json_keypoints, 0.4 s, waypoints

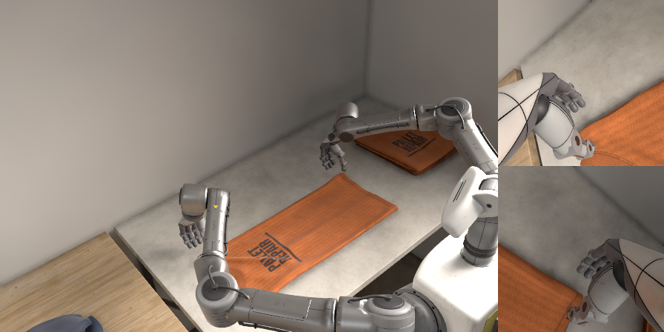R 757 -289 61, -33 -1 -94, 94 1 -33, 61, tips 12 12 134, 24 89 136, 7 89 135, -11 89 131. L 760 305 62, -33 0 -94, -94 -1 33, 60, tips 12 -13 134, 25 -89 135, 7 -89 135, -11 -89 132. Base. Camera -275 799 1195, 66 -45 -60, -61 -79 -8
{"right": {"points": [797.0, -288.2, 173.8, 718.8, -289.2, 74.3, 794.8, -288.7, 47.3], "thumb": [12.3, 12.4, 133.8], "index": [24.5, 89.3, 135.5], "middle": [6.5, 89.0, 135.1], "ring": [-11.3, 89.1, 131.2]}, "left": {"points": [799.5, 305.1, 174.9, 722.0, 304.7, 75.0, 797.4, 305.3, 48.5], "thumb": [12.4, -12.5, 133.9], "index": [25.1, -88.5, 135.2], "middle": [6.6, -88.8, 135.4], "ring": [-11.4, -89.4, 131.6]}, "base": [0.0, 0.0, 0.000]}

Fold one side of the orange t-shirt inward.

{"right": {"points": [769.2, -272.6, 241.5, 717.6, -273.8, 126.0, 797.9, -273.2, 118.2], "thumb": [12.4, 12.1, 133.6], "index": [24.6, 89.6, 135.5], "middle": [6.5, 88.9, 135.0], "ring": [-11.4, 89.3, 131.0]}, "left": {"points": [772.5, 289.3, 242.7, 721.3, 288.7, 127.0, 801.4, 289.3, 119.5], "thumb": [12.4, -12.2, 133.6], "index": [25.2, -89.0, 135.4], "middle": [6.6, -89.3, 135.4], "ring": [-11.4, -89.5, 131.6]}}
